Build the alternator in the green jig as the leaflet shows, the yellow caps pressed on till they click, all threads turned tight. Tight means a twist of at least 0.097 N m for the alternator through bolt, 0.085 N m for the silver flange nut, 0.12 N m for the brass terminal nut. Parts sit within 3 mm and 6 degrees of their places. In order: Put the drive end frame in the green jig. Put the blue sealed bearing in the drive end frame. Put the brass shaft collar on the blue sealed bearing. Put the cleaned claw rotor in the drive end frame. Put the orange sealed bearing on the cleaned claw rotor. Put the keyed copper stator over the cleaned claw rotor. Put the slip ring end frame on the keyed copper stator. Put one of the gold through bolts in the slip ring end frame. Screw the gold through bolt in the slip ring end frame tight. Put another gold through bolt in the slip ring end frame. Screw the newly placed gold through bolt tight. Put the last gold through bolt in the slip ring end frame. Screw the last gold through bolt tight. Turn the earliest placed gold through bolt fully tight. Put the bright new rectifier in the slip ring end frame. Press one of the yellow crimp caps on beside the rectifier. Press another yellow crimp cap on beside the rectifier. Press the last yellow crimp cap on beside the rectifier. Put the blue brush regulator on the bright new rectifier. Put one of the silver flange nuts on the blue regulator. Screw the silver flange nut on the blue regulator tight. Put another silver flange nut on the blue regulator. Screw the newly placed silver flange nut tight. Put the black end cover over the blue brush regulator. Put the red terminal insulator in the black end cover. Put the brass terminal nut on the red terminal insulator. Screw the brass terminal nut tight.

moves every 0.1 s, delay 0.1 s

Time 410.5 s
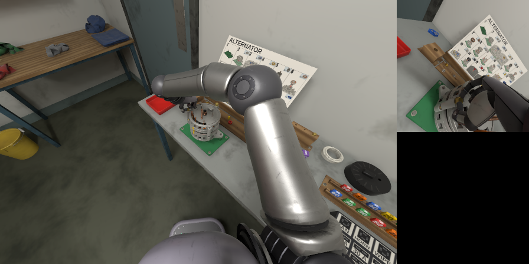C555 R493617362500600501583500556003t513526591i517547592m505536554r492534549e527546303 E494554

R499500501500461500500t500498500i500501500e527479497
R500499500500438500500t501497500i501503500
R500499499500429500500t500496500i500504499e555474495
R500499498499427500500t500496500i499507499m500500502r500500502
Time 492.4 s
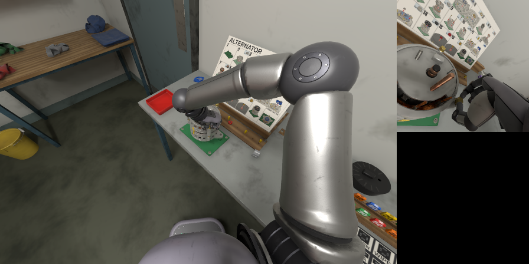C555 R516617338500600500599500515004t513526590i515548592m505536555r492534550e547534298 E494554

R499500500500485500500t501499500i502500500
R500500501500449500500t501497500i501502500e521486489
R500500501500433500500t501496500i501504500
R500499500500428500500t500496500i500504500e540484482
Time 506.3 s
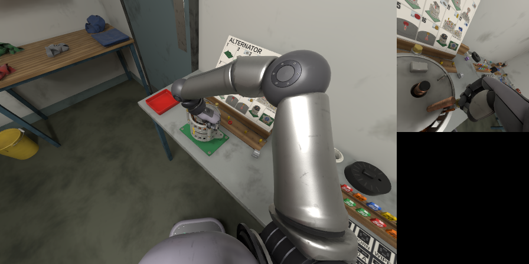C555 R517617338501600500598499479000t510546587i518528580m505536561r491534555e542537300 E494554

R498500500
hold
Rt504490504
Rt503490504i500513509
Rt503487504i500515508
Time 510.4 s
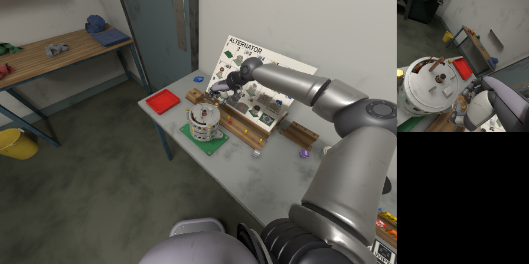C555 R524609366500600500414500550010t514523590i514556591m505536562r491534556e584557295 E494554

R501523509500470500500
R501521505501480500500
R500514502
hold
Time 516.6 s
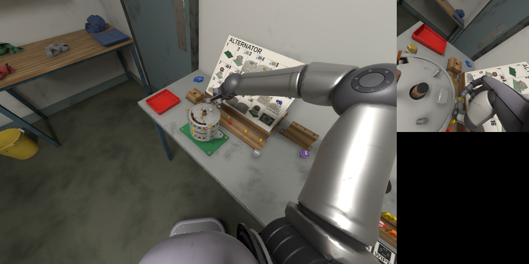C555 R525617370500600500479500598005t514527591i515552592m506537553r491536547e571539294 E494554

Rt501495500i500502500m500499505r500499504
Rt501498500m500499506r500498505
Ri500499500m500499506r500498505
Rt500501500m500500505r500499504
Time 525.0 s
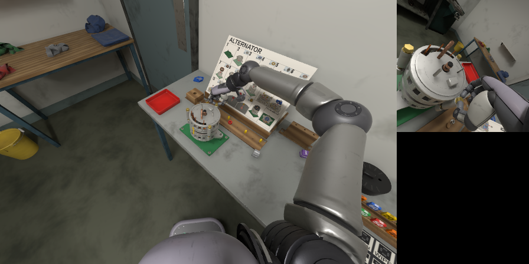C555 R524617370500600500407500537002t513529590i515549592m506537557r491534551e579561300 E494554

R499500500500524500500m500500498r500501498
R498500500500525500500
R498500500500525500500m500501498r500501498e500480493
R498500500500525499500
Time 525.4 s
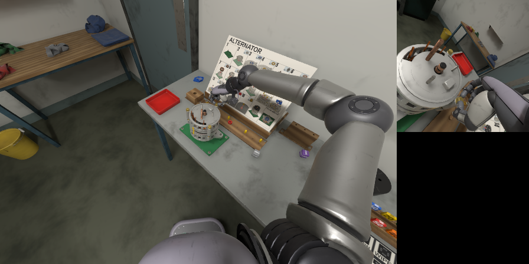C555 R524617370500600500421500561001t513529590i515550592m506537555r491535549e581556297 E494554

R498500500500525499500
R498500500500522499500r500501498
R498500500500517500500
R498500500500513500500
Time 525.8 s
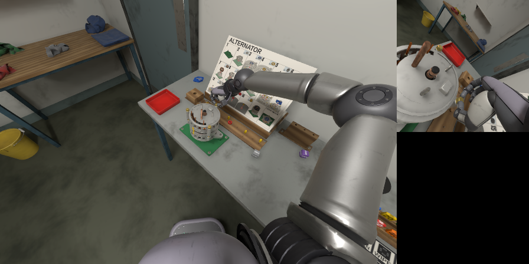C555 R524617370500600500439500579002t512529590i515550592m506538553r491536547e579548295 E494554

R498500500500510500500
R499500500500500500500
hold
hold
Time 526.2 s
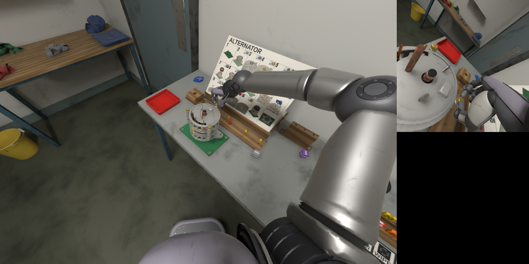C555 R525617370500600500445500583002t512529590i515550592m506538553r491536546e576544295 E494554

hold
hold
Rt508528477i508470470
Rt503515491i503483489
Rt500499500i500500501
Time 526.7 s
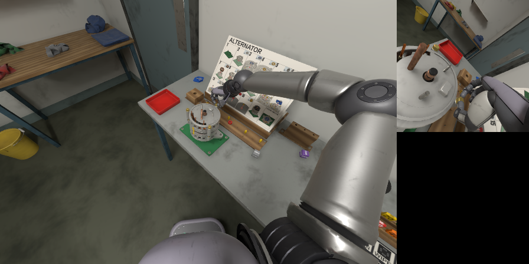C555 R525617370500600500443500582002t512529590i515550592m506538553r491536546e578546295 E494554

Rt500498500i500502500
Rt500497500i499504500
Rt500496500i499505500
Rt501495500i499504499m500499503r500499503
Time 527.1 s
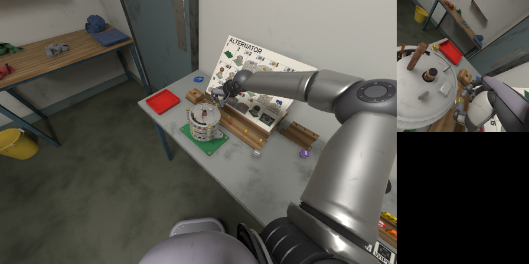C555 R525617370500600500443500582006t512527590i515552593m506538553r491536546e578546295 E494554

Rt502496500m500500505r500499504
Rt502499500r500500505
Rm499500505r500499505
Rm499500504r500499504
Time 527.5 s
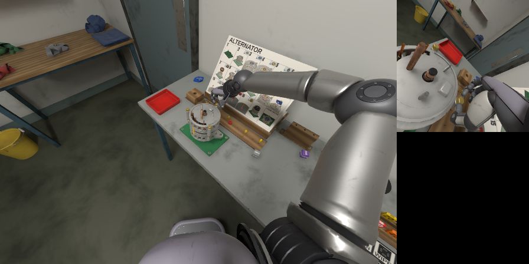C555 R525617370500600500443500582011t514523590i514555592m506537558r491535551e578546295 E494554

R499494499m500499504r500499503
R499487499m500500502r500499502
R499480499
R499478499m500500501
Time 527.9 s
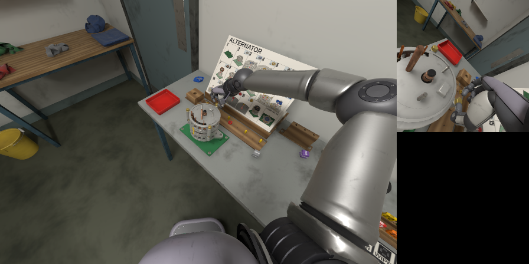C555 R525615370500600500443500582010t514524590i514555592m505537562r491534555e578545294 E494554

R499482499
hold
hold
hold
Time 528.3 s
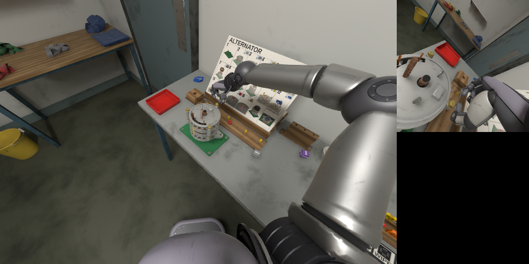C555 R524610370500600500443500582010t514524590i514555592m505536562r491534555e578543293 E494554

hold
Rt500500501i500500501
Rt501497505i500505506m500500505
Rt500486512i499515512m499505521
Rt501474513i502527512m499525538
Rt500470508i503528506m500547537
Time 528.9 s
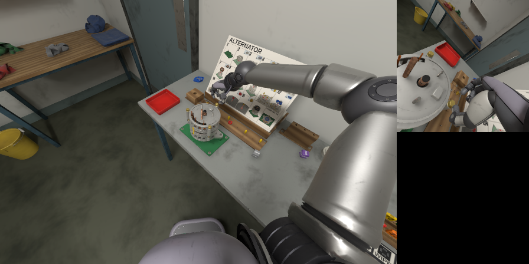C555 R525610370500600500443500582022t515516599i514566601m505537575r491534555e578543293 E494554

Rt498478502i504515501m500547522
Ri505507499m501530505
Rm501514499
hold
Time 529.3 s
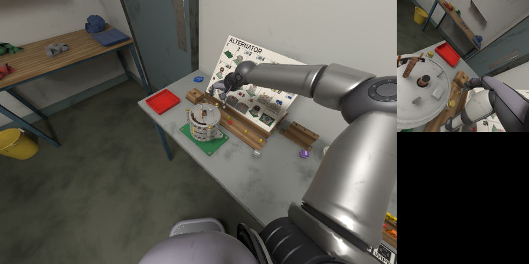C555 R525610370500600500443500582081t513490603i519588605m505585605r491534555e578543293 E494554

hold
R516499496500505500500t500504501i500495501m500496500
R534499494500511500500m500495500
R552499491500517500500t500504501m500499500e524492476
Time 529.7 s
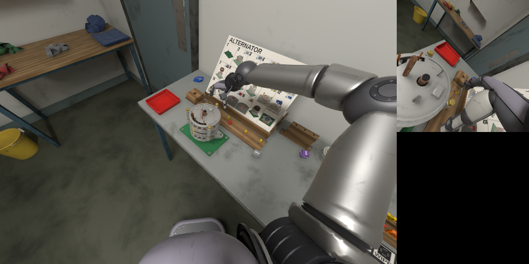C555 R527610370500600500445500584081t513491604i520586605m505587605r491534555e579543292 E494554

R560499489500520500500t500513502i500496501m500495501e526493473
R564499488500521500500t500502500i500499500m500499500
R564499489500521499500
R559499490500520499500i500501499
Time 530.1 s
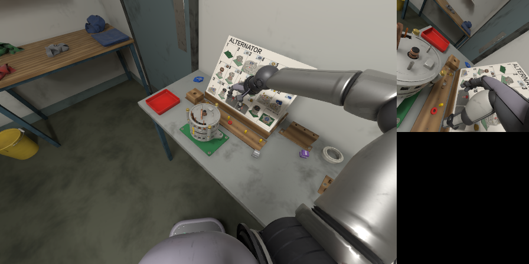C555 R546610367500600500464500593071t513499605i520582606m505583605r491534555e586541285 E494554

R552499491500518499500
R535499493500512500500i500501500
hold
hold
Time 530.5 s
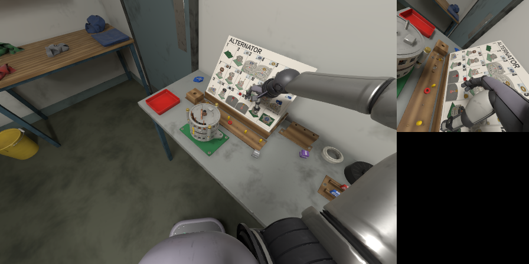C555 R562610365500600500482500598075t513496604i520584605m505584605r491534555e592539277 E494554

hold
hold
hold
B496495494
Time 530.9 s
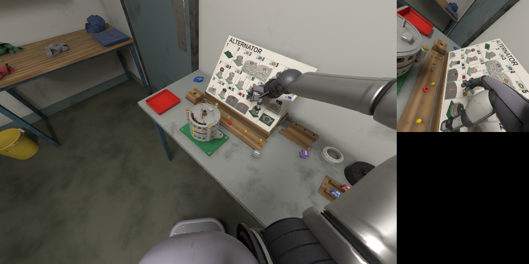C555 R563610365500600500483500599076t513496604i520584605m505584605r491534555e592539276 E494554

B488487484
R501499498 B479477472
B471469462
B464461453
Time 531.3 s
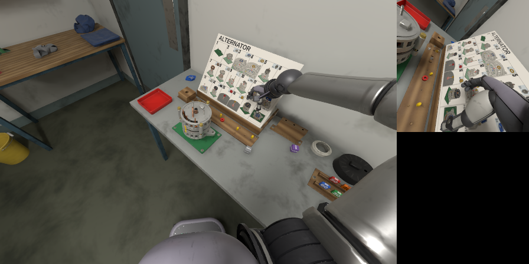C555 R563610364500600500483500599076t513496604i520584605m505584605r491534555e591539277 E494554

B458456446
B454452441
B452451438
B452451437
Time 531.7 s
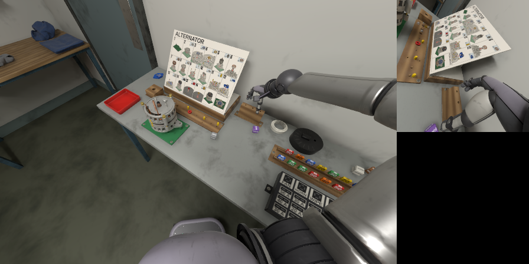C555 R563610364500600500483500598076t513496604i520584605m505584605r491534555e588539279 E494554

B455453440
B459457445
B464462452
B470469461
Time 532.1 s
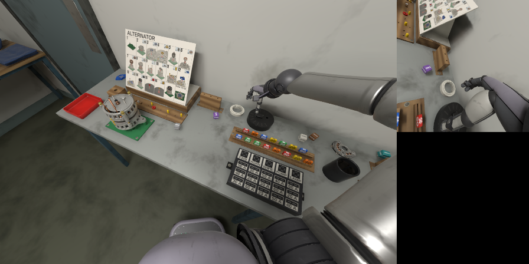C555 R562610365500600500483500598076t513496604i520584605m505584605r491534555e588539280 E494554

B479477472
B488487483
hold
hold
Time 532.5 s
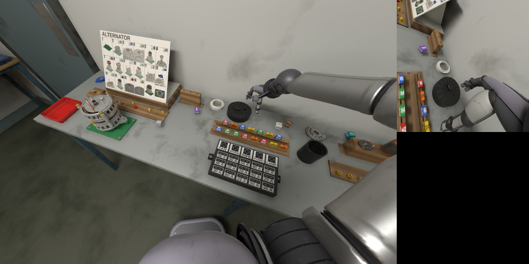C555 R562610365500600500483499598076t513496604i520584605m505584605r491534555e590539278 E494554

hold
hold
R502499498500501500500
hold
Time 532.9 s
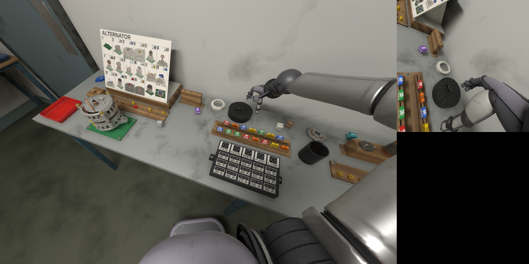C555 R563610364500600500483500598076t513496604i520584605m505584605r491534555e593539276 E494554

hold
hold
hold
hold
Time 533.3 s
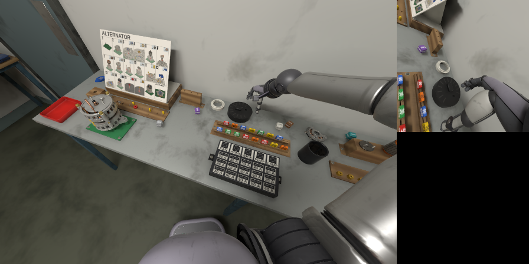C555 R563610364500600500483500599076t513496604i520584605m505584605r491534555e592539276 E494554

R517505497500506500500
R535511495500512500500
R553516492500517500500
R562518491500520500500e513507487
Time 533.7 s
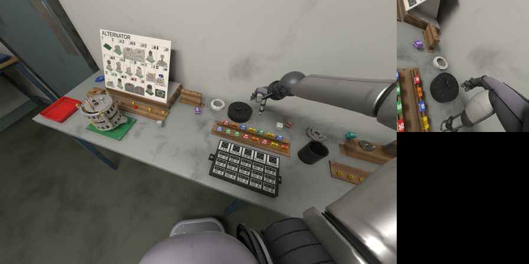C555 R569612364500600500491500600076t513496604i520584605m505584605r491534555e593539275 E494554

R565520490500521500500e513509488
R566521490500521500500e512510490
R566521490500521499500e510510493
R566520491500522499500e509511495
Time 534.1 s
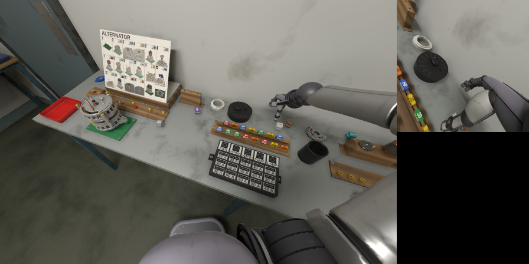C555 R590619361499600500514500599076t513496604i520584605m505584605r491534555e597541271 E494554

R566520491500522499500
R566521491500522500500
R567521491500521500500
R567520491500521499500e507520504
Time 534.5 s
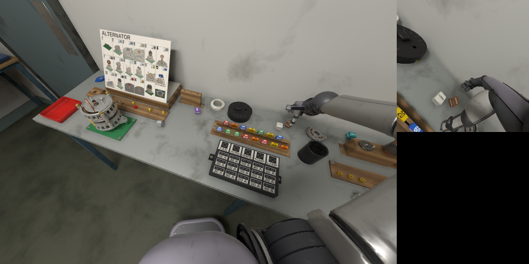C555 R612626359499600500537500593076t513496604i520584605m505584605r491534555e600545270 E494554

R567520490500522499500e507523506
R566520490500522499500e506526508
R566521490500522499500e504529511
R565521491501521499500
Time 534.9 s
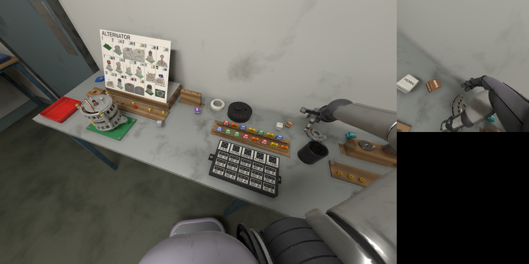C555 R634632356500600500558500581076t513496604i520584605m505584605r491534555e602553272 E494554

R558522492501519499500
R547521493501515500500
R530515495500510500500
R515508497
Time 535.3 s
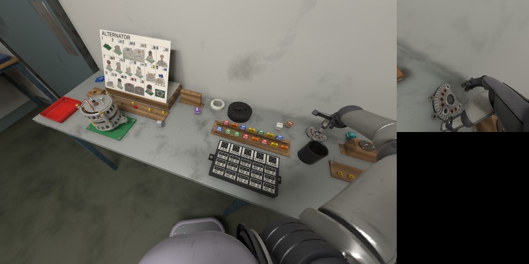C555 R652640354500600500574500568076t513496604i520584605m505584605r491534555e602563277 E494554

hold
hold
hold
hold
R499512499
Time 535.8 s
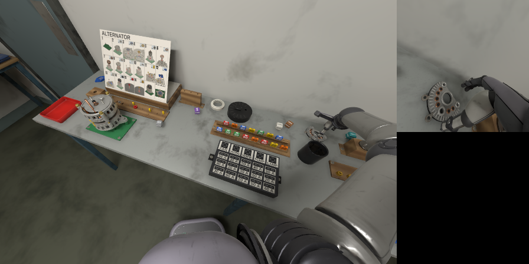C555 R655641353500600500575500566076t513496604i520584605m505584605r491534555e602567279 E494554

R499525499500501499500
R499532499
R498529500
R498518500
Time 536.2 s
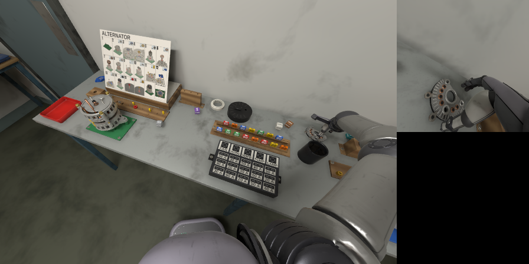C555 R655647353500600500576500565076t513496604i520584605m505584605r491534555e600570281 E494554

hold
R499502499
Rt500505500i500496500m500495500
Rt500506500i500495500
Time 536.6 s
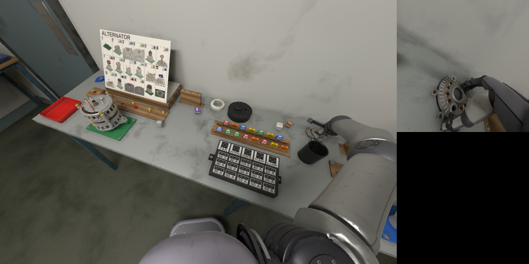C555 R655652353501600500576500565076t513496604i520584605m505584605r491534555e599573283 E494554

Rm500495500
Rt499505500i500496500m500495500
Rt499500500i500496500m500495500
Ri500496500m500495500
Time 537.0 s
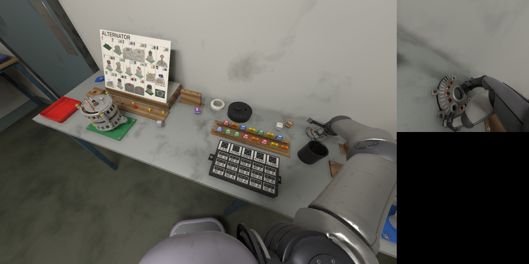C555 R655652353500600500576500565064t513501604i520578605m505578605r491534555e599574283 E494554

Rt500499500i500501500m500495500
Rm500495500
R498498499t500509501i500497500m500497500
Rt501523499i499489500m500492499r500501498
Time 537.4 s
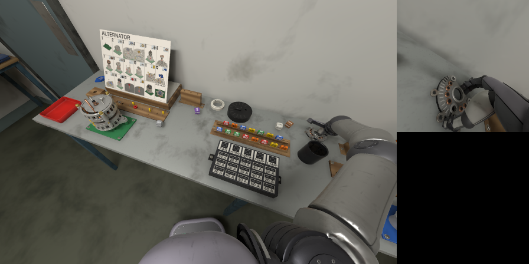C555 R655652353501600500576500565064t512499604i520578605m505574605r491534555e599574283 E494554

Rt502536495i499482499m500486497r500500497
Rt502537494i499482499m500483497
Ri499481498m500482496r500500498
Rr500500498
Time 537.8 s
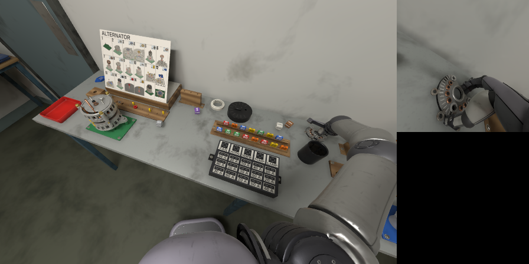C555 R655652353501600500576500565058t513504605i520576605m505574605r491534553e599573283 E494554

Rt502536493r500500498
Ri498482499r500500498
hold
Rt503536493r500501498
hold
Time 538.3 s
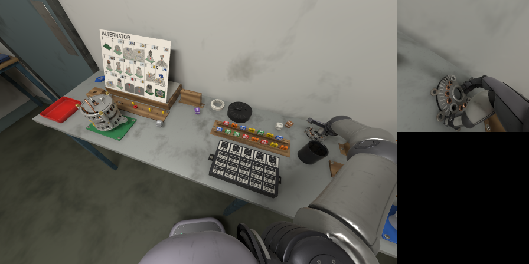C555 R655652353500600500576500565058t512504605i520575605m506574605r491534550e599573283 E494554

hold
R498489499i499481499r500501498
R496477499
R490461498500499500500
R481449496500498500500e509458477
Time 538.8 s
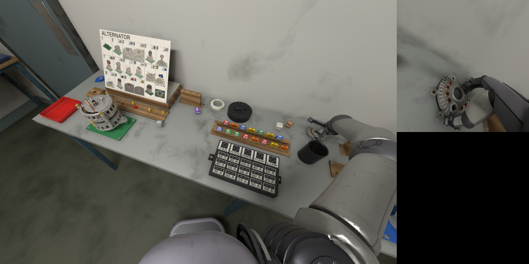C555 R654650353500600500576500565058t512504605i520575605m506573605r491535547e600571282 E494554

R466447494500496500500e507450472
R454449492500495500500e502447472
R444455491501494500500
R439460490500493500500
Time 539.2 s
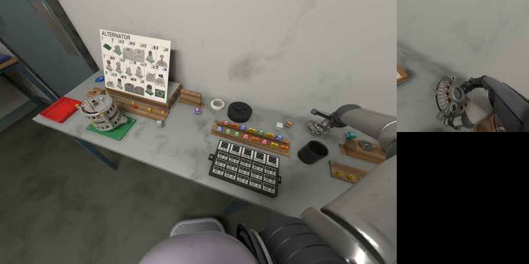C555 R646635352500600500574500568058t512503605i520575605m506573605r491536547e602556275 E494554

R436466489500493500500e483451484
R434472488500493500500e475451491
R431480488500493500500e468454499
R429487488500493500500e466459502
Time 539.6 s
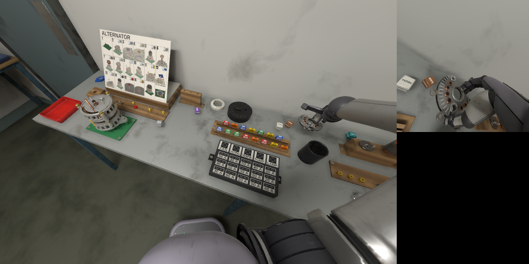C555 R627624349501600501568499573058t512503605i520575605m506573605r491536547e597539269 E494554

R427494488499492500500e470469502
R427497488499492500500e477478500
R428499489499492501500
R428499489500492501500
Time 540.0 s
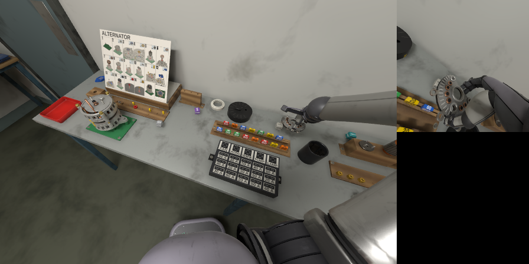C555 R604621345501600500562499579058t512503605i520575605m506573605r491536547e587528270 E494554

R428500489500492501500
R428500489500492500500
R429499489500492500500
R430499489500492500500
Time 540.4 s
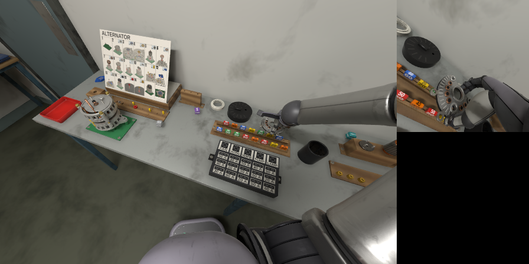C555 R581621342501600500555499584058t512503605i520575605m506573605r491536547e582524270 E494554

R436499490500493500500e487498511
R444500491500494500500e491501511
R463500493500496501500e496502508
R480499496e498501504
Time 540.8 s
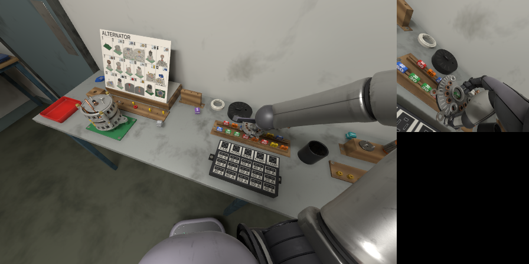C555 R560621339501600500548499588058t512503605i520575605m506573605r491536547e577522274 E494554

hold
hold
hold
hold
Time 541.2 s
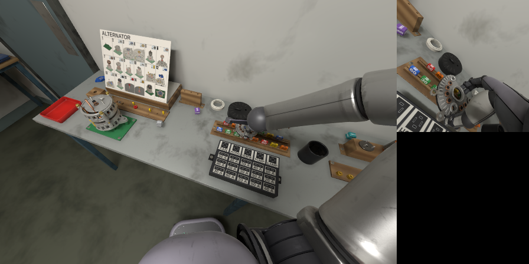C555 R555621338500600500546500589058t512503605i520575605m506573605r491536547e576523275 E494554

B501502500
B504508500
B508516500
B513525500
R496499501 B517533500
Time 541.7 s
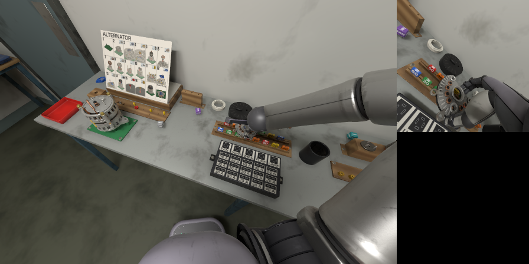C555 R555621338500600500546500589058t512503605i520575605m506573605r491536547e575523275 E494554

B521541500
B524548500
B528554500
B530559500
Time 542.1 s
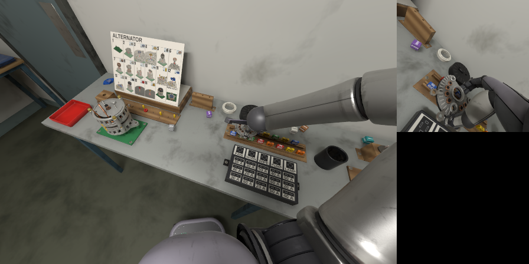C555 R555621338500600500546500589058t512503605i520575605m506573605r491536547e575523275 E494554

B532562500
B533564500
B534565500
B533566500
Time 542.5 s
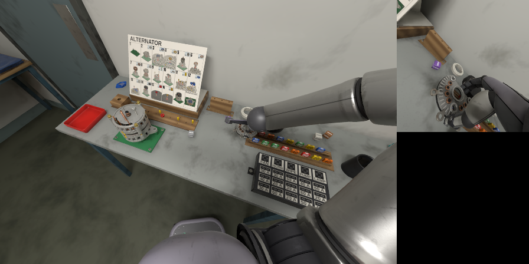C555 R555621338500600500546500589058t512503605i520575605m506573605r491536547e576523275 E494554

B533565500
B532562500
B530558500
B527553500
